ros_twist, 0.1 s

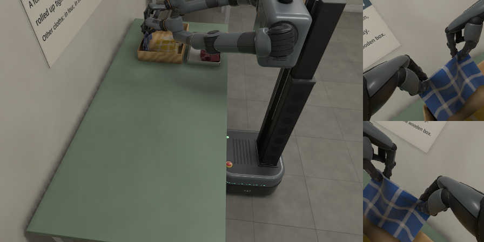R 717 -416 165, 53 23 -82, 80 19 57, 0, tips 17 35 125, 24 51 125, 6 51 124, -14 43 56. L 704 -280 164, 53 -22 -82, -80 18 -57, 0, tips 16 -34 124, 24 -51 125, 6 -52 125, -14 -42 56. Base. Camera 391 1151 963, 5 -68 -73, -100 -8 1

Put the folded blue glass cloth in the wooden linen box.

right_twist: {linear: {x: -0.060, y: 0.000, z: -0.012}, angular: {x: 0.00, y: 0.09, z: -0.07}}
right_gripper: {position: 0.000}
right_thumb: {thumb_x: 0.000, thumb_y: 0.000, thumb_z: 0.000}
right_index: {index_x: 0.000, index_y: 0.000, index_z: 0.000}
right_middle: {middle_x: 0.000, middle_y: 0.000, middle_z: 0.000}
right_ring: {ring_x: 0.000, ring_y: 0.000, ring_z: 0.000}
left_twist: {linear: {x: -0.046, y: 0.007, z: -0.020}, angular: {x: 0.00, y: 0.00, z: 0.00}}
left_gripper: {position: 0.000}
left_thumb: {thumb_x: 0.000, thumb_y: 0.000, thumb_z: 0.000}
left_index: {index_x: 0.000, index_y: 0.000, index_z: 0.000}
left_middle: {middle_x: 0.000, middle_y: 0.000, middle_z: 0.000}
left_ring: {ring_x: 0.000, ring_y: 0.000, ring_z: 0.000}
cmd_vel: {linear: {x: 0.000, y: 0.000}, angular: {z: 0.00}}
